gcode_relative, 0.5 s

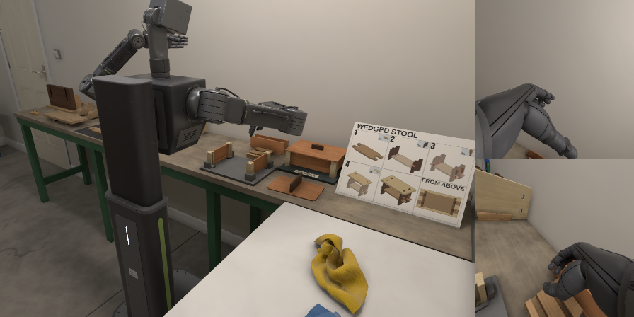R 586 -41 125, -9 33 -94, 87 49 9, 22, tips 13 22 104, 20 57 105, 5 57 105, -8 34 55, -18 33 50. L 436 251 564, 38 -92 -9, -92 -39 1, 81, tips 13 10 103, 18 -89 104, 3 -89 105, -11 -90 102, -24 -88 86. Base. Camera -702 -812 617, 77 51 -39, 55 -83 0

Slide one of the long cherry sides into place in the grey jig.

T1 G91 G1 X64.9 Y-27.4 Z-10.2 A0.0 B-0.6 C-19.8 S22.0
T2 G91 G1 X0.1 Y-0.3 Z0.1
